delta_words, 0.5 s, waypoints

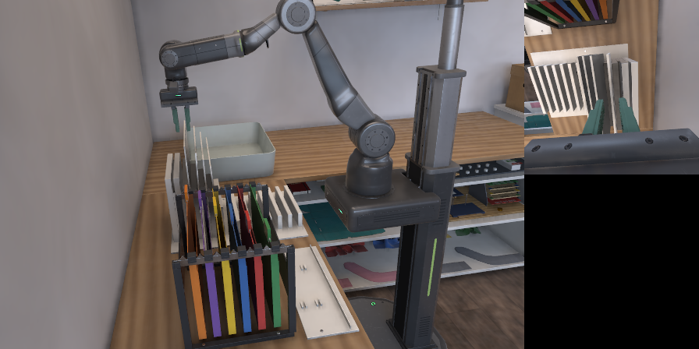R -266 381 1286, 0 100 0, -99 0 -16, 22. Base. Camera 766, -2 40 92, 100 5 0

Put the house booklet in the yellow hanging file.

R left 1 down 36 away 7 B500500500
